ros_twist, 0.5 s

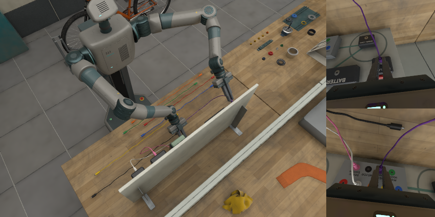R 756 64 905, 71 -1 -71, 1 100 0, 12. L 756 429 1100, 71 0 -71, 1 100 0, 12. Base. Camera 1097 -352 2341, -39 28 -88, 62 79 -3

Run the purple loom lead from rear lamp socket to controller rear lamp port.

right_twist: {linear: {x: 0.035, y: -0.003, z: 0.003}, angular: {x: 0.00, y: -0.03, z: 0.00}}
right_gripper: {position: 0.000}
left_twist: {linear: {x: 0.036, y: 0.002, z: 0.000}, angular: {x: 0.00, y: -0.02, z: 0.00}}
left_gripper: {position: 0.000}
cmd_vel: {linear: {x: -0.001, y: 0.000}, angular: {z: 0.001}}
